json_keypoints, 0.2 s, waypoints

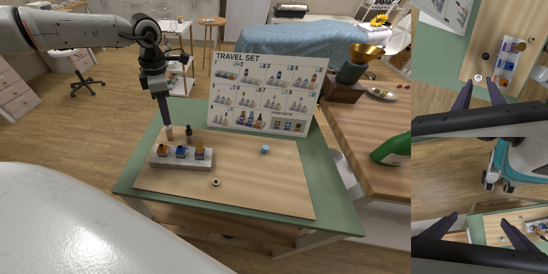R 298 -224 348, 0 0 -100, 0 100 0, 128. L 459 353 134, 0 -1 -100, -72 -70 1, 40. Base. Head 27 48. Camera 140 36 506, 60 30 -74, 45 -89 0
{"right": {"points": [298.3, -223.8, 467.6, 298.4, -297.7, 347.6, 298.5, -149.7, 347.7]}, "left": {"points": [459.2, 353.6, 254.3, 437.2, 331.9, 134.5, 480.4, 374.0, 134.1]}, "base": [0.0, 0.0, 0.000], "head": [0.471, 0.839]}

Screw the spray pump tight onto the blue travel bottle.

{"right": {"points": [298.3, -223.9, 467.6, 298.3, -297.8, 347.6, 298.4, -149.8, 347.7]}, "left": {"points": [461.5, 358.1, 247.3, 441.5, 334.9, 127.4, 479.6, 381.6, 127.2]}, "base": [-0.1, 0.0, 0.000], "head": [0.470, 0.839]}
